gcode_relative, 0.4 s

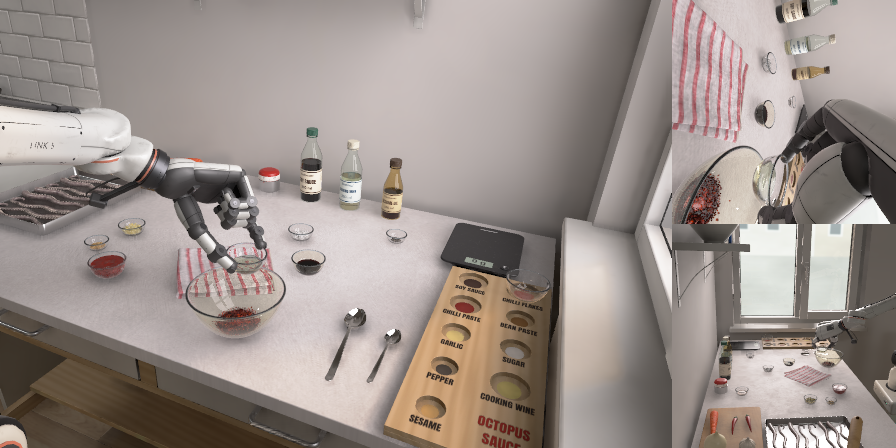R 535 -39 133, 2 -66 -75, 100 2 2, 44, tips 21 22 177, 22 109 178, 9 64 89, -15 60 80, -31 60 72. Base. Camera -87 -526 568, 81 40 -44, 46 -88 5

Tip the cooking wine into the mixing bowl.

G91 G1 X-18.0 Y-8.1 Z-13.4 A18.4 B0.1 C-0.3 S28.6
